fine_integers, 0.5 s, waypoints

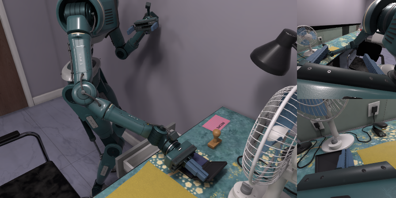R 497 -634 812, 69 -70 -19, -71 -70 0, 2. L 274 -59 1129, -25 -97 -7, -94 26 -21, 110. Camera 334 -1117 1373, -2 86 -50, 100 2 0
49651,-63437,81199,19393,-8117,16023,192,27411,-5911,112910,9361,-15073,11430,11000

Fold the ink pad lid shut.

49563,-63200,81421,18874,-7850,16457,1493,27404,-5912,112906,9362,-15072,11432,11000
